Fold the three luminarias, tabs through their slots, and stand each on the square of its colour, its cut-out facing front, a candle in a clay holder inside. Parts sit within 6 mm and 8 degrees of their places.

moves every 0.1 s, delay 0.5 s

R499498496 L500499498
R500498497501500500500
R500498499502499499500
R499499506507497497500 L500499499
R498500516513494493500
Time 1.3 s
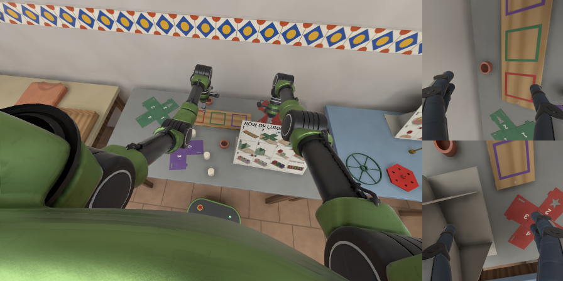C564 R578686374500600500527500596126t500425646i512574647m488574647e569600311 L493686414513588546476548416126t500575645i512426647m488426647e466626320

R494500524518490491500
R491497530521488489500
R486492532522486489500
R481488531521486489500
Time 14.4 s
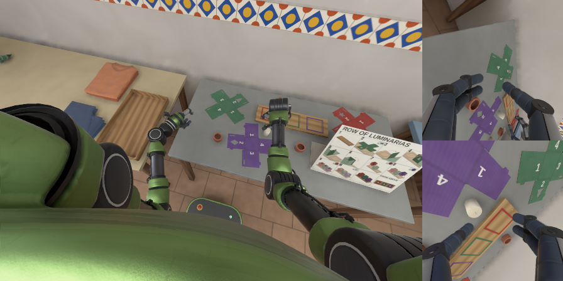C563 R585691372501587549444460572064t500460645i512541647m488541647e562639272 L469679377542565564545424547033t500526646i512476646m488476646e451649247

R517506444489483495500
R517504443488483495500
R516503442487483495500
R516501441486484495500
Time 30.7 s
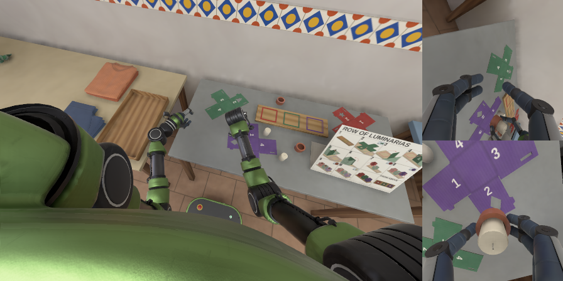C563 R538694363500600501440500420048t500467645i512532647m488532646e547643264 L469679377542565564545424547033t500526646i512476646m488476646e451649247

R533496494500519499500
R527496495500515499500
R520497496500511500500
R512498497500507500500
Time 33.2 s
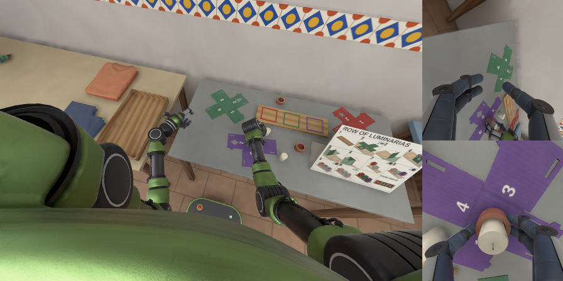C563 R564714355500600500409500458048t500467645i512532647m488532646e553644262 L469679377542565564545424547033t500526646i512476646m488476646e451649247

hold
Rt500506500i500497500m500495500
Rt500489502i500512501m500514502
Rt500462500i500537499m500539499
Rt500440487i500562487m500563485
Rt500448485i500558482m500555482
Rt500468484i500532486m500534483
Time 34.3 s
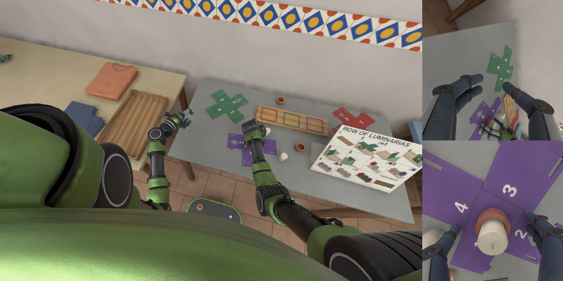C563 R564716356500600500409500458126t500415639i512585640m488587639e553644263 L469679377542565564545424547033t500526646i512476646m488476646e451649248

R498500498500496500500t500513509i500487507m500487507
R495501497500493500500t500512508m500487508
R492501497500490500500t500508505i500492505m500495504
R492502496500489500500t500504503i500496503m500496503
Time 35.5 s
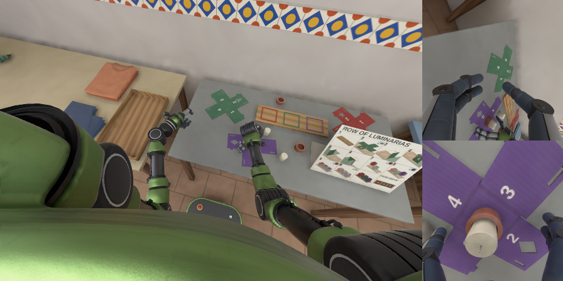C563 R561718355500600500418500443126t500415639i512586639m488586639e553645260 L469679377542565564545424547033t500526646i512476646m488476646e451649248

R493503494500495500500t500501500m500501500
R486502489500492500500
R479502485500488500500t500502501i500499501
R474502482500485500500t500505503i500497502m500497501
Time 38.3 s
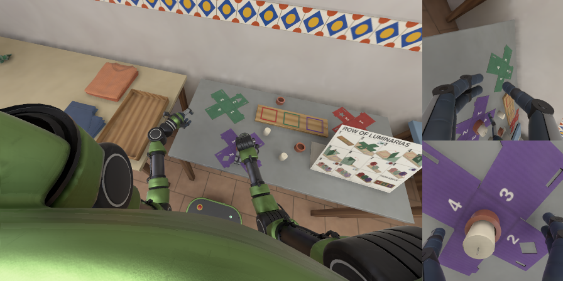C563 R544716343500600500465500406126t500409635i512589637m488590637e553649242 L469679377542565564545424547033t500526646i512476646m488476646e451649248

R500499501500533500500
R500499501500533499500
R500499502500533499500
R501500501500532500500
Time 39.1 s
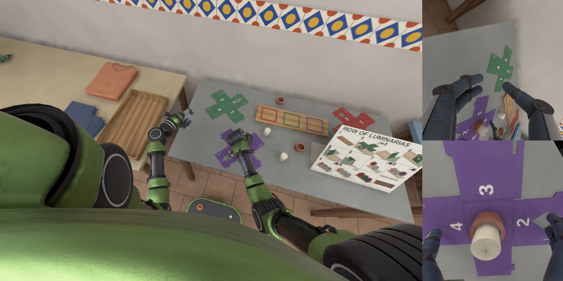C563 R544716344500600500413500451126t500408634i512591635m488592635e550647253 L469679377542565564545424547033t500526646i512476646m488476646e451649248

R501499501499529500500
R501500501500525500500
R501499500500522500500
R501499500500517500500
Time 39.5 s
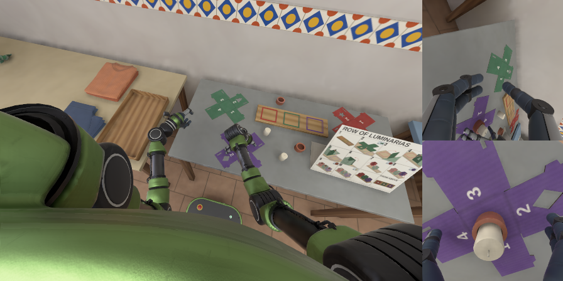C563 R544716345500600501401500483126t500408634i512591635m488592635e548645258 L469679377542565564545424547033t500526646i512476646m488476646e451649248

R501499499500513500500
R500500500500508500500
hold
hold
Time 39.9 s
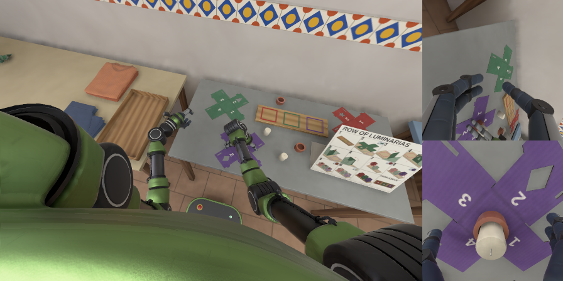C563 R544716345500600500401500516126t500408634i512591635m488592635e547643265 L469679377542565564545424547033t500526646i512476646m488476646e451649247

hold
R498503499500501500500
R495506500
R495509501
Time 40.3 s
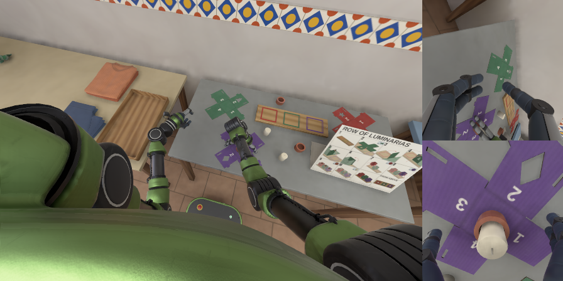C563 R544716346500600501405500531126t500408634i512591635m488592635e546641269 L469679377542565564545424547033t500526646i512476646m488476646e451649247

R497511501
R499511500
R500511499
hold
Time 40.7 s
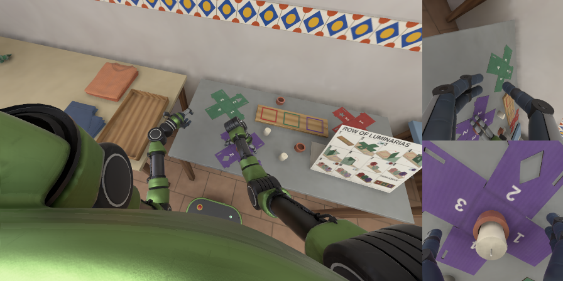C563 R544717346500600500405500532126t500408634i512591635m488592635e546641270 L469679377542565564545424547033t500526646i512476646m488476646e451649248

hold
R501502497500497500500
R501502495499493500500
R500502491499488500500
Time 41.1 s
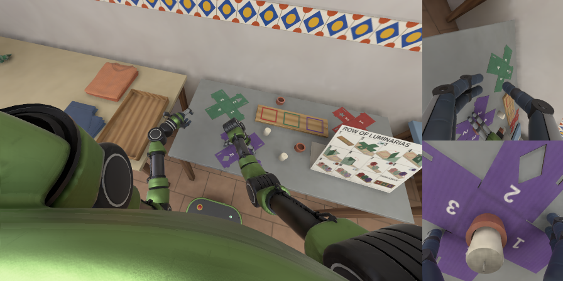C563 R543721346500600500405500532126t500408634i512591635m488592635e545640271 L469679377542565564545424547033t500526646i512476646m488476646e451649247

R499502488500484500500m500499501
R499502486500480500500
R499502485500477500500t500504502i500497502m500497502
R499502484500475500500t500505504i500496503m500495503
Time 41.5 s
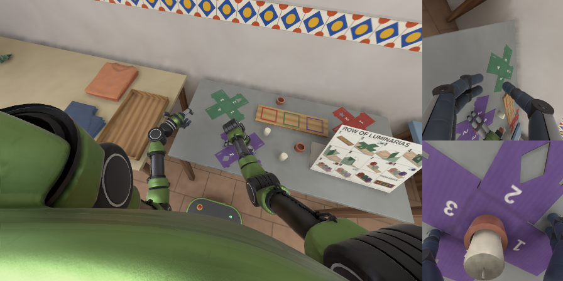C563 R543722346500600500404500529126t500407633i512593634m488592634e545640271 L469679377542565564545424547033t500526646i512476646m488476646e451649248

R499502484500475500500t500505503
R499502484500475500500
R499502484500475500500t500505503i500496502m500496502
R499503484500475500500t500506504i500495503m500496503
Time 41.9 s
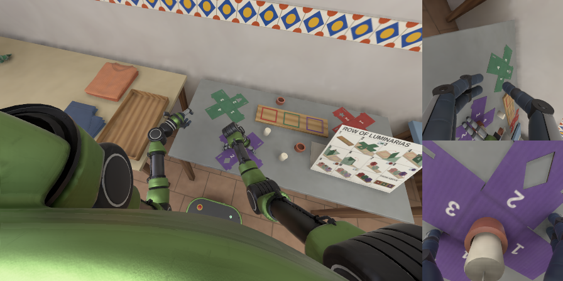C563 R542722343500600500401500513126t500406633i512593634m488593634e546642266 L469679377542565564545424547033t500526646i512476646m488476646e451649248

R499503484500475500500t500504503i500496502m500497502
R499503484500475500500t500503502i500498501m500499501
R499503483500474500500i500499501
R499503483500474500500t500502501
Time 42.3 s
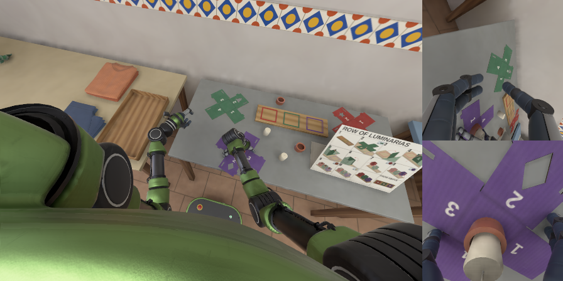C563 R542722338500600500402500481126t500408634i512592635m488590636e548647254 L469679377542565564545424547033t500526646i512476646m488476646e451649248

R500503483500475500500i500499500m500499500
R500503484500475500500i500498501
R500503484500475499500
R500502484500475499500m500499501
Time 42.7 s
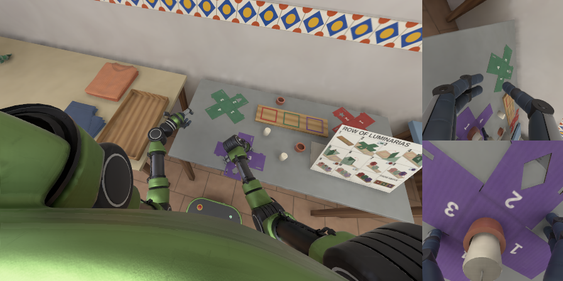C563 R541722334499600500411500455126t500408634i512591636m488590636e551649245 L469679377542565564545424547033t500526646i512476646m488476646e451649248

R500502485501475500500t500504503m500498502
R500502485501477500500
R500502486500479500500
R500502489500483500500
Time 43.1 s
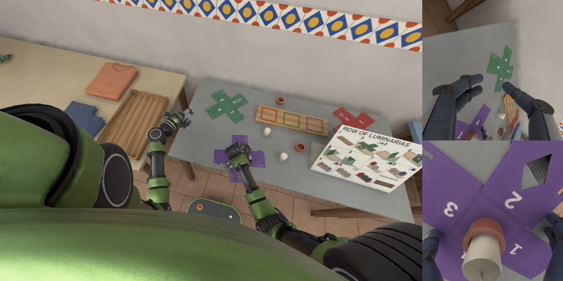C563 R541722330499600500425499434126t500407633i512591635m488591635e553650238 L469679377542565564545424547033t500526646i512476646m488476646e451649248

R500501492500487500500t500503502i500499501
hold
R500501496m500501500
hold
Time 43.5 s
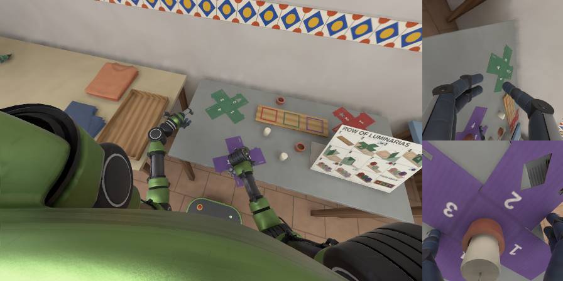C563 R541722325500600500448500415126t500407634i512591635m488589637e556650228 L469679377542565564545424547033t500526646i512476646m488476646e451649248

hold
R500493498499499501500t500501501i500499500
R500483498t500501500i500501500m500499500
R500469499t500498499i500502499m500501499
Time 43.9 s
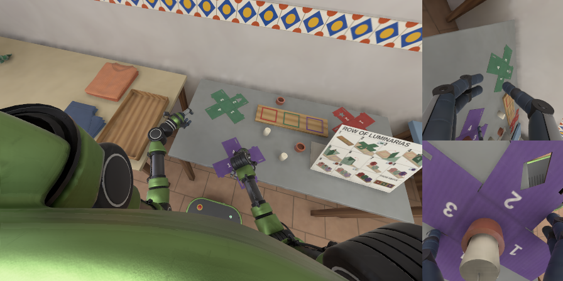C563 R541722323500600501457501410126t500407634i512591635m488589637e557650225 L469679377542565564545424547033t500526646i512476646m488476646e451649248

R500459499t500490493i500510494m500511493
R502456499500502501500i500511493m500513491
R504460498499505502500i500509494
R508471498499510505500i500504497
R511482498498515507500t500499499
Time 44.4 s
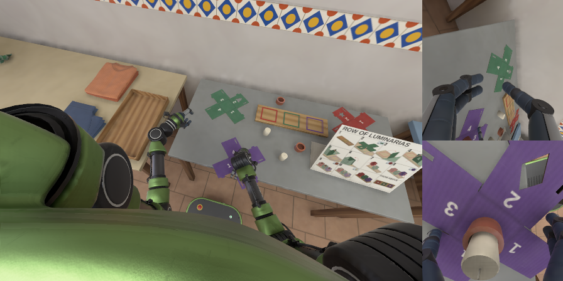C563 R541719323500600500458500409126t500408634i512592635m488589637e557650224 L469679377542565564545424547033t500526646i512476646m488476646e451649248

R514490497498518509500t500499499m500502498
R515493497498520510500
R515495496498520511500
R515495496498521511500
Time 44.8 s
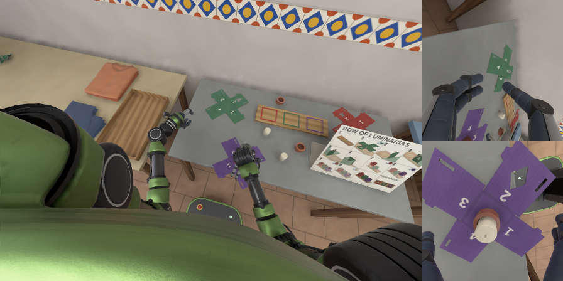C563 R541705323498600500455499411126t500398628i512602629m488600630e557650224 L469679377542565564545424547033t500526646i512476646m488476646e451649248

R515494497498521510500m500503498
R516493498498521510500
R516493499498520510500
R516492500498520510500
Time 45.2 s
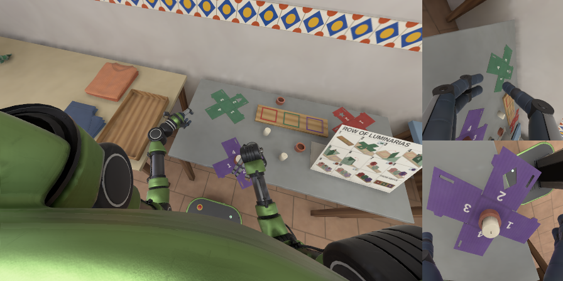C563 R545702322489599500440493420126t500397627i512603628m488600630e557650224 L469679377542565564545424547033t500526646i512476646m488476646e451649248

R516492500499521510500
R516491501499521510500
R516492501499521510500
R515492501499521510500
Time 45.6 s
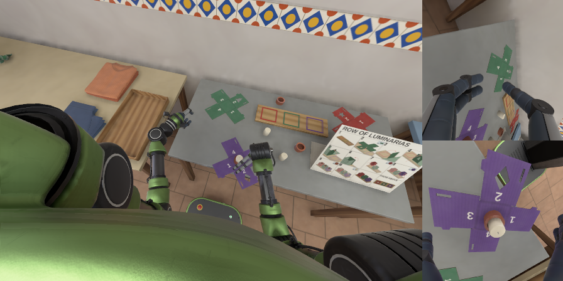C563 R550699322475597502422481440126t500397627i512603628m488602629e556650224 L469679377542565564545424547033t500526646i512476646m488476646e451649248

R514493501499521510500
R513495502499521510500
R512497503499520510500
R510500503499520510500
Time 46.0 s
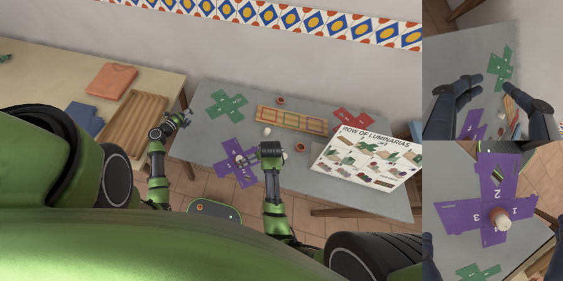C563 R556697322464593508413470460126t500397627i512603628m488603628e555650225 L469679377542565564545424547033t500526646i512476646m488476646e451649248

R509501503499521510500
R509503503498521510500
R509503504498521510500
R510503504498521509500
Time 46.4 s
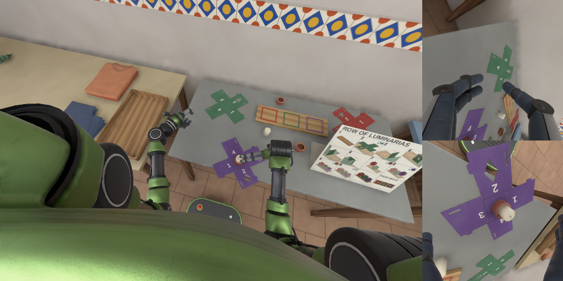C563 R560695323457589516410460480126t500397627i512603628m488603628e555650226 L469679377542565564545424547033t500526646i512476646m488476646e451649248

R509503503498520509500
R509502502499518508500
R507502502499514506500
R506501501499510504500
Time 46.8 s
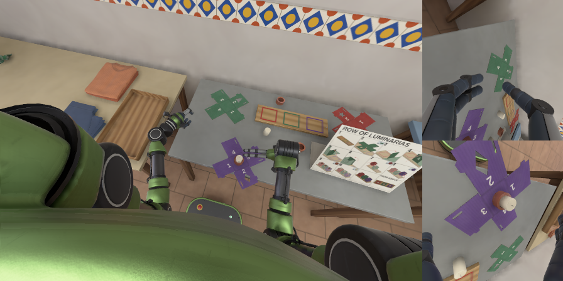C563 R563695324452584526414449502126t500397627i512603628m488603628e555650227 L469679377542565564545424547033t500526646i512476646m488476646e451649248

R503501501499506502500
R502500500500503501500
hold
hold
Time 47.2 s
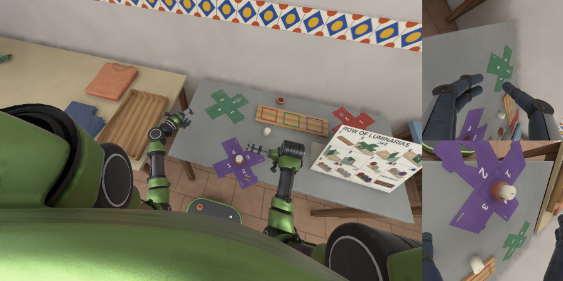C563 R566696326450578537424440525126t500397627i512603628m488603628e555650228 L469679377542565564545424547033t500526646i512476646m488476646e451649248

hold
B497502500
B487508500
B473516501
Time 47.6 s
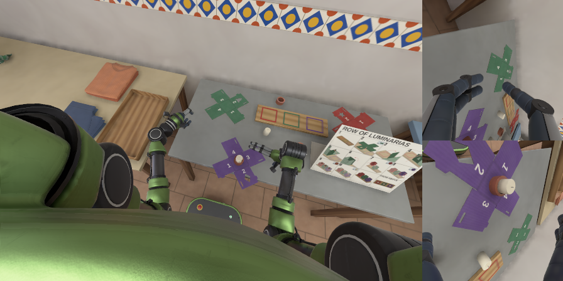C563 R568696327451577540428438531126t500397627i512603628m488603628e555650228 L469679377542565564545424547033t500526646i512476646m488476646e451649248

B461523501
B454527501
B452528501
B456526501
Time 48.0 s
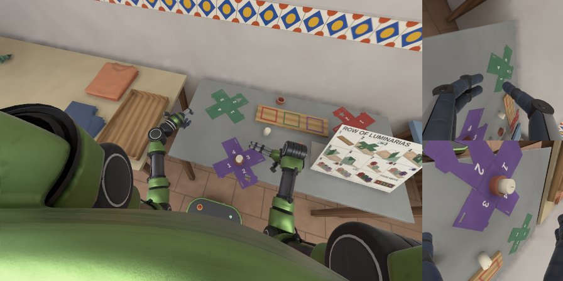C564 R567697326451577540428438531126t500397627i512603628m488603628e553650227 L468679376541565564546425547033t500526646i512476646m488476646e449649246

B465521500
B479513500
hold
hold
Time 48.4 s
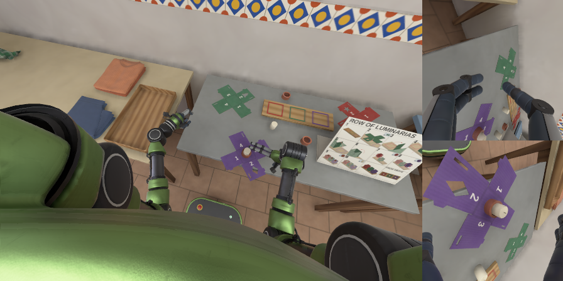C563 R568696327451577541428438531126t500397627i512603628m488603628e555650228 L469678377542564564545424547033t500526646i512476646m488476646e452649248

hold
hold
hold
hold
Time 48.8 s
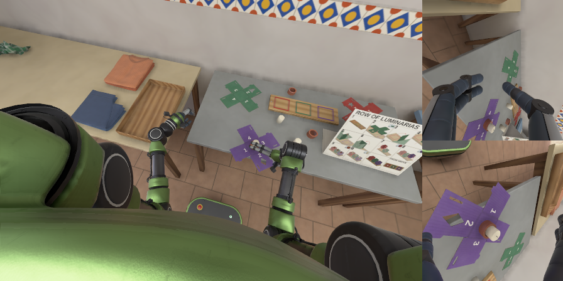C563 R569696328451577541428438531126t500397627i512603628m488603628e557650230 L470679378542564564545424547033t500526646i512476646m488476646e453650250

hold
hold
hold
hold
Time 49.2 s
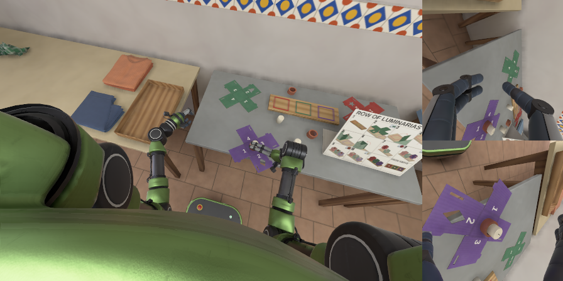C563 R567697326451577540428438531126t500397627i512603628m488603628e554650227 L469679377541565564545424547033t500526646i512476646m488476646e450649247

hold
hold
R501500499500503501500 L505501494500502500500
R502502501500506502500 L512505489499503501500
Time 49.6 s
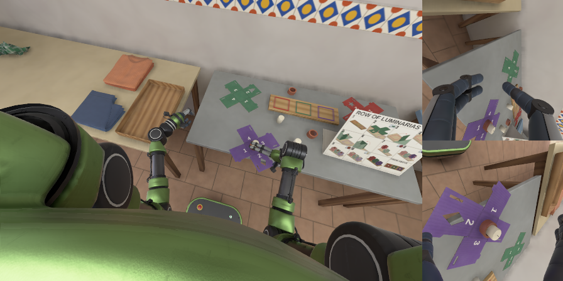C563 R568696327451577540428438531126t500397627i512603628m488603628e555650229 L469679377542565564545424547033t500526646i512476646m488476646e451649248

R505505503499510504500 L522509482497506502500
R507506505499514506500 L530513476496508503500
R508507505499517508500 L539516469495511504500
R508508506499518508500 L545519464495513504500
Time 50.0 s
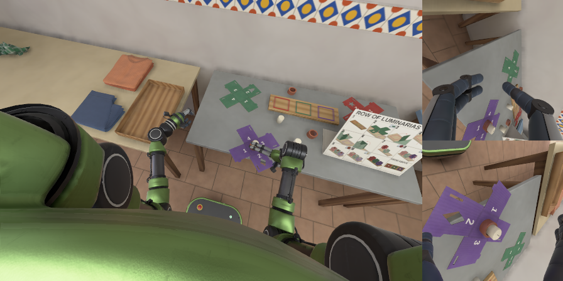C563 R568696327451577541428438531126t500397627i512603628m488603628e555650228 L469679377542565564545424547033t500526646i512476646m488476646e451649248

R508508505499518508500 L549521462495514504500
R507507505498517507500 L550522461494514504500
R506505504499514506500 L551523462494514504500
R504504503499510504500 L551523462493515505500
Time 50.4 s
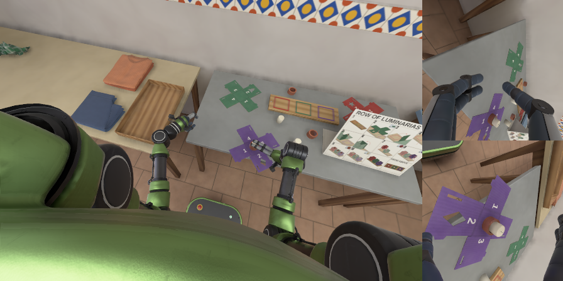C563 R569698328452575546436435540126t500397627i512603628m488603628e555650229 L477682371544568559550427546033t500526646i512476646m488476646e451649245

R503502501 L551523463494515505500
R501501500 L551523462494515504500
R500500499500501501500 L550523462494514504500
L549522463494514504500
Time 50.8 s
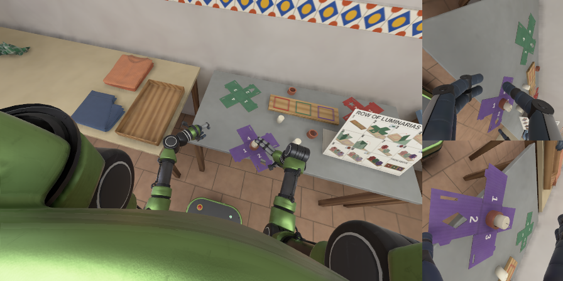C563 R572701331456571555453430554126t500397627i512603628m488603628e555650230 L496691357549575545562434542033t500526646i512476646m488476646e446648239

L545520466494513504500
L539517470495511503500
L530513477496509502500
L521509483497506502500
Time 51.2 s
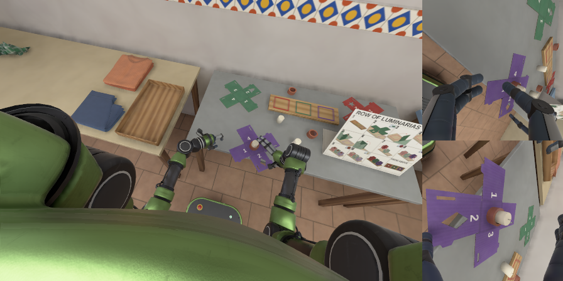C563 R573702332458571557457429556126t500397627i512603628m488603628e555650230 L513699344551580531573441534033t500526646i512476646m488476646e442648241

L512505490498504501500
hold
hold
hold
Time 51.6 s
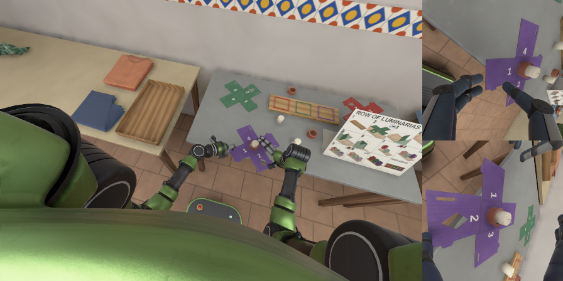C563 R573702331457570557458429557126t500397627i512603628m488603628e555650230 L527706333551584520579446528033t500526646i512476646m488476646e440649246

hold
hold
hold
hold
